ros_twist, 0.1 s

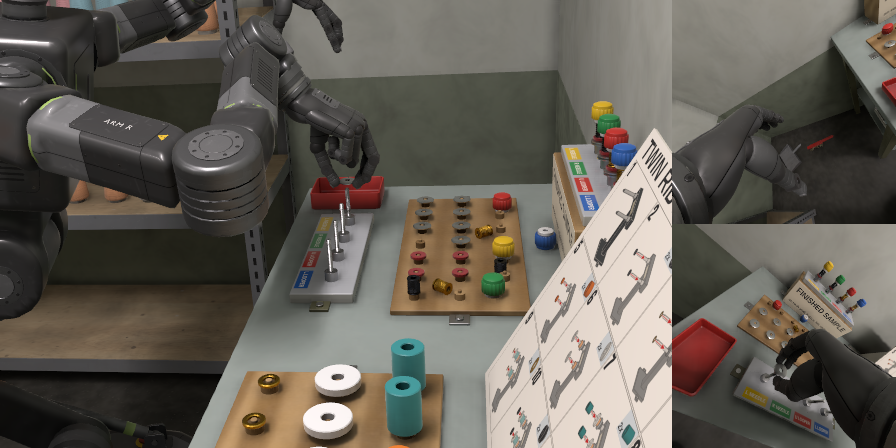R 484 -142 85, 3 -1 -100, 97 -26 4, 18, tips 15 31 124, 24 65 125, 6 64 125, -10 42 56, -22 42 51. L 468 253 196, 0 0 -100, -100 0 0, 96, tips 15 12 123, 21 -106 124, 4 -106 125, -13 -107 122, -28 -104 102. Base. Camera 363 -1309 508, 8 92 -39, 99 -12 -7

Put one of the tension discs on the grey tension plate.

right_twist: {linear: {x: -0.006, y: -0.003, z: -0.024}, angular: {x: 0.00, y: 0.00, z: 0.00}}
right_gripper: {position: 0.004}
right_thumb: {thumb_x: 0.000, thumb_y: 0.000, thumb_z: 0.000}
right_index: {index_x: 0.000, index_y: 0.000, index_z: 0.000}
right_middle: {middle_x: 0.000, middle_y: 0.000, middle_z: 0.000}
right_ring: {ring_x: 0.000, ring_y: 0.000, ring_z: 0.000}
right_little: {little_x: 0.000, little_y: 0.000, little_z: 0.000}
left_twist: {linear: {x: 0.000, y: 0.000, z: 0.000}, angular: {x: 0.00, y: 0.00, z: 0.00}}
left_gripper: {position: 0.096}
left_thumb: {thumb_x: 0.000, thumb_y: 0.000, thumb_z: 0.000}
left_index: {index_x: 0.000, index_y: 0.000, index_z: 0.000}
left_middle: {middle_x: 0.000, middle_y: 0.000, middle_z: 0.000}
left_ring: {ring_x: 0.000, ring_y: 0.000, ring_z: 0.000}
left_little: {little_x: 0.000, little_y: 0.000, little_z: 0.000}
cmd_vel: {linear: {x: 0.000, y: 0.000}, angular: {z: 0.00}}
